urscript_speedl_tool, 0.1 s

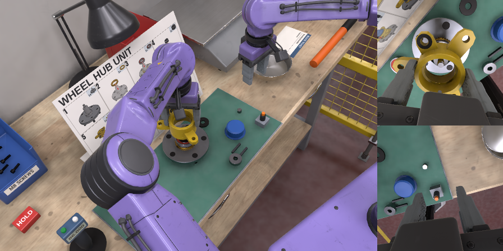R 136 729 721, 0 100 0, 74 0 68, 49. L -69 740 577, 0 100 0, 100 0 -10, 71. Base. Camera 888, -6 80 60, 100 7 0

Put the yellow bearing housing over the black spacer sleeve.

speedl(in_tool([0.000, 0.000, 0.000, 0.00, 0.00, 0.00]), a=5) # right
rq_move(122) # right
speedl(in_tool([0.001, -0.002, 0.100, 0.00, 0.00, 0.00]), a=5) # left
rq_move(91) # left
set_base([0.000, 0.000, 0.00])
